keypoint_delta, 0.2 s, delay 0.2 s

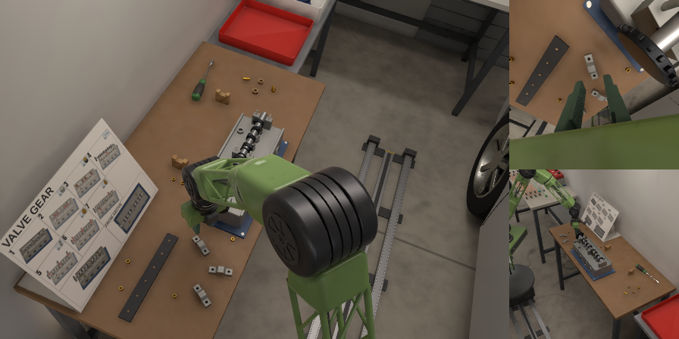R -26 1101 586, -2 100 0, 81 1 59, 32. Base. Camera 1205, 9 81 58, 99 -11 0

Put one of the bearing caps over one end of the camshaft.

R494544490506501498502499503 B500500500
